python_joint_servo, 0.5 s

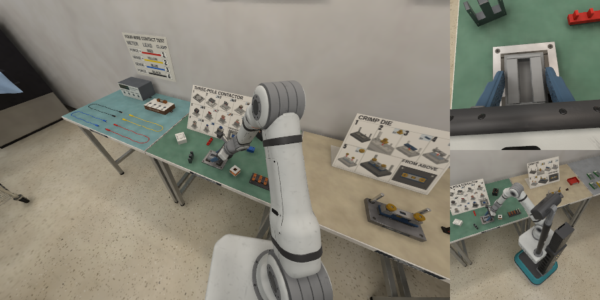R joints -19 39 113 88 32 47, 565 302 35, 19 62 -76, 96 -29 0, 57. Torso joints 504. Base. Head 9 46. Camera 3 162 687, 69 10 -72, 15 -99 0
arm.servo_j([-0.339, 0.679, 1.966, 1.530, 0.553, 0.816])
arm.gripper.move(0.057)
torso.move(0.504)
base.move(0.000, 0.000, 0.000)
head.move(0.150, 0.805)

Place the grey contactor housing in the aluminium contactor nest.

arm.servo_j([-0.341, 0.695, 1.960, 1.535, 0.548, 0.810])
arm.gripper.move(0.071)
